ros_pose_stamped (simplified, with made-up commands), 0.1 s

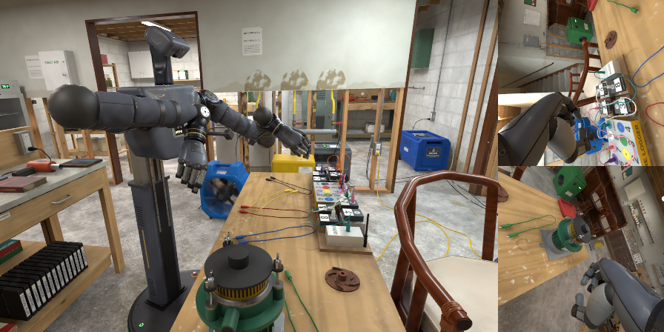R 396 -291 252, -23 -26 -94, 75 -66 0, 7, tips 18 31 107, 18 64 108, 7 43 74, -10 40 66, -21 39 60. L 562 168 249, 38 55 -75, -83 56 -1, 7, tips 18 -31 106, 18 -63 108, 6 -43 74, -10 -40 66, -22 -39 60. Base. Camera 873 -814 532, -47 83 -30, 88 48 -3
right_pose: {position: {x: 0.3962, y: -0.2907, z: 0.2521}, orientation: {x: 0.897, y: 0.406, z: -0.158, w: 0.071}}
right_gripper: {position: 0.0073}
right_thumb: {thumb_x: 0.0178, thumb_y: 0.0311, thumb_z: 0.1065}
right_index: {index_x: 0.0177, index_y: 0.0635, index_z: 0.1077}
right_middle: {middle_x: 0.0066, middle_y: 0.0432, middle_z: 0.0744}
right_ring: {ring_x: -0.0098, ring_y: 0.0401, ring_z: 0.0659}
right_little: {little_x: -0.0213, little_y: 0.0388, little_z: 0.0598}
left_pose: {position: {x: 0.5624, y: 0.1676, z: 0.2493}, orientation: {x: -0.441, y: 0.824, z: 0.163, w: 0.316}}
left_gripper: {position: 0.0074}
left_thumb: {thumb_x: 0.0178, thumb_y: -0.0307, thumb_z: 0.1064}
left_index: {index_x: 0.0177, index_y: -0.0633, index_z: 0.1077}
left_middle: {middle_x: 0.0063, middle_y: -0.0429, middle_z: 0.0739}
left_ring: {ring_x: -0.0103, ring_y: -0.0404, ring_z: 0.0658}
left_little: {little_x: -0.0216, little_y: -0.0389, little_z: 0.0595}
base: {forward: 0.0000, left: 0.0000, turn_left: 0.000}

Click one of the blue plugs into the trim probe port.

right_pose: {position: {x: 0.3960, y: -0.2907, z: 0.2521}, orientation: {x: 0.897, y: 0.406, z: -0.157, w: 0.071}}
right_thumb: {thumb_x: 0.0178, thumb_y: 0.0303, thumb_z: 0.1065}
right_index: {index_x: 0.0174, index_y: 0.0638, index_z: 0.1077}
right_middle: {middle_x: 0.0066, middle_y: 0.0433, middle_z: 0.0746}
right_ring: {ring_x: -0.0098, ring_y: 0.0400, ring_z: 0.0657}
right_little: {little_x: -0.0206, little_y: 0.0389, little_z: 0.0592}
left_pose: {position: {x: 0.5333, y: 0.1383, z: 0.2527}, orientation: {x: -0.517, y: 0.807, z: 0.151, w: 0.240}}
left_gripper: {position: 0.0075}
left_index: {index_x: 0.0177, index_y: -0.0632, index_z: 0.1082}
left_middle: {middle_x: 0.0063, middle_y: -0.0431, middle_z: 0.0741}
left_ring: {ring_x: -0.0103, ring_y: -0.0404, ring_z: 0.0660}
left_little: {little_x: -0.0213, little_y: -0.0389, little_z: 0.0595}
